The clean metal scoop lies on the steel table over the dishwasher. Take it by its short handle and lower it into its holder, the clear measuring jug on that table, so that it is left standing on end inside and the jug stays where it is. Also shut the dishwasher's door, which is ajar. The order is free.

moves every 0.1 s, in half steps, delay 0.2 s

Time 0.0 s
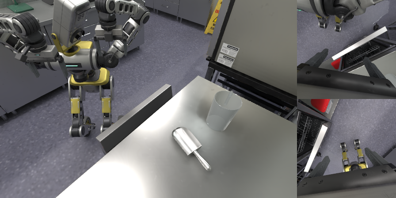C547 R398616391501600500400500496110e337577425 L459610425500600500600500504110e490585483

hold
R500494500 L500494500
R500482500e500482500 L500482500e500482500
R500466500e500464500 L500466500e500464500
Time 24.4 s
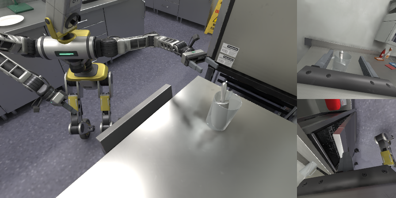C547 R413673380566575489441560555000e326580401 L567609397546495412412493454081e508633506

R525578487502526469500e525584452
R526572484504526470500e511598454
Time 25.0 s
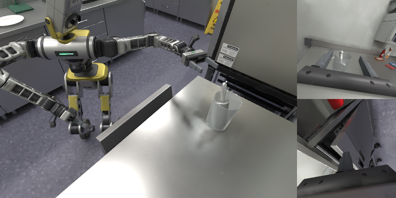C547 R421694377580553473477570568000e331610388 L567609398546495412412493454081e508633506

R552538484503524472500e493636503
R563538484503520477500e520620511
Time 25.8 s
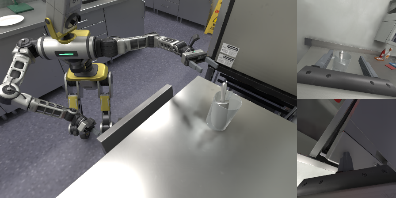C547 R445703366583536458507569572000e340641389 L567609398546495412412493454081e508633506

R550484455
R550484455
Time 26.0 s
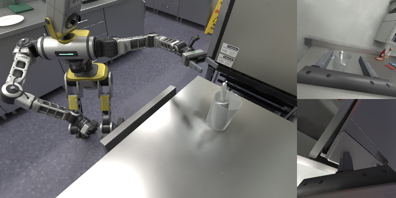C547 R451701361583536458507569572000e345641389 L567609398546495412412493454081e508633506

R552486454
R552488454
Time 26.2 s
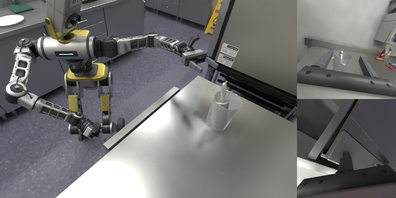C547 R455700358583536458507569572000e349641390 L567609398547495412412493454081e508633506

R550490455
R545492459
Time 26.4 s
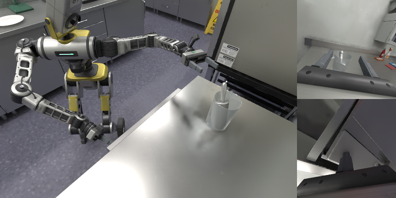C547 R462699351584536458507569572000e355642392 L567609398546495412412493454081e508633506

R538494466
R528494473
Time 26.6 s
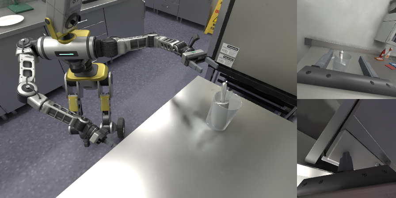C547 R465698348584536458506569572000e360645394 L567609398546495412412493454081e508633506

R521498478
R516500482
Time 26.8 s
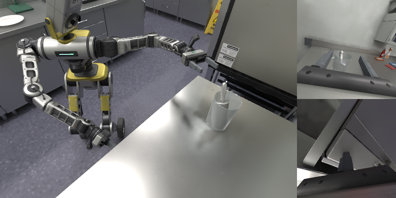C547 R469697345584536458507569572000e364648396 L567609398546495412412493454081e508633506

hold
R501500497
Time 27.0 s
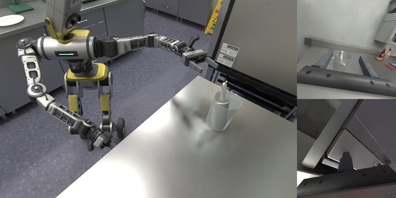C547 R471697343583536458507569572000e366650399 L567609398546495412412493454081e508633506

hold
hold
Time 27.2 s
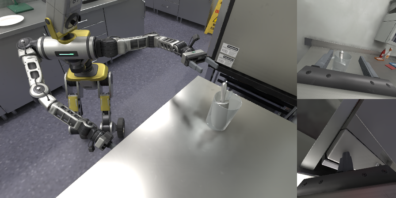C547 R471697343583536458507569572000e367651399 L567609398546495412412493454081e508633506

R481492512
R460488528
R441488534
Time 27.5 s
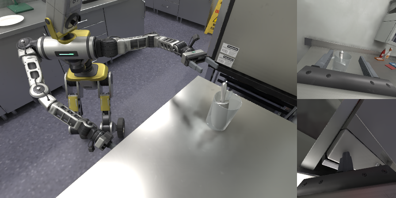C547 R471697343584535458507569572000e365648397 L567609397546495412412493454081e508633506

R439488539500500500540
R443486535500500500540
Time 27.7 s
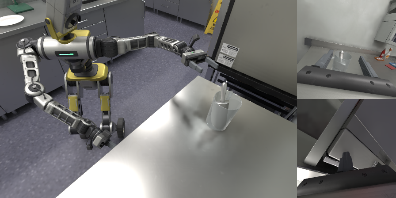C547 R464695348583535458507569572000e358641392 L567609397546495412411493454081e508633506

R456488530500500500540
R472492521500500500540
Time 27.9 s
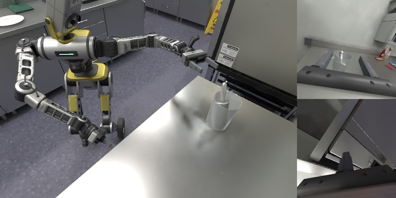C547 R458694352583535457507569572030e352636390 L567609398546495412412493454081e508633506

R482494514
hold
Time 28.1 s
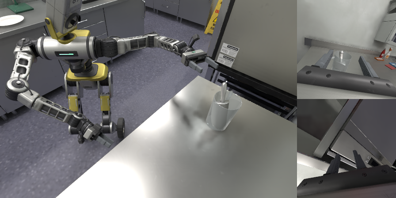C547 R454693354583535457507570571069e349633389 L567609398546495412412493454081e508633506

hold
R500500500
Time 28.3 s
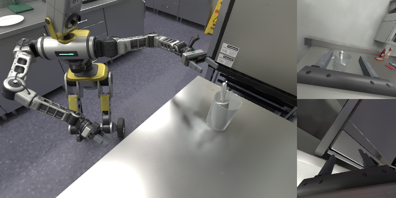C547 R453693355583535457507569572070e348633388 L567609397546495412412493454081e508633506

hold
hold
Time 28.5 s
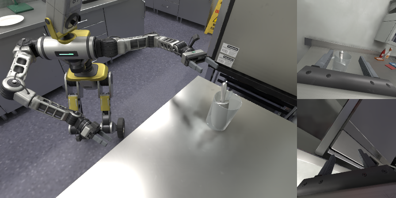C547 R453693355583535457507569572070e348633388 L567609397546495412412493454081e508633506

hold
hold
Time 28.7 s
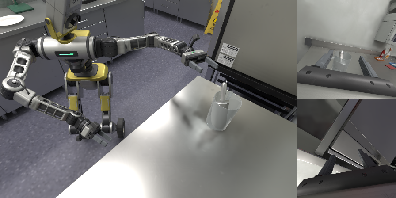C547 R453692355583535457507569572070e348633388 L567609398546495412412493454081e508633506

hold
hold
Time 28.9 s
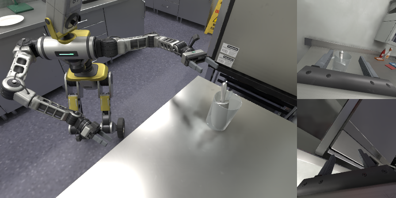C547 R453692355583535457507569572070e348633388 L567609398546495412412493454081e508633506

hold
hold
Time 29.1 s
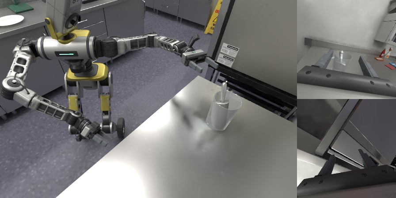C547 R453692355583535457507569572070e348633388 L567609398546495412412493454081e508633506

done
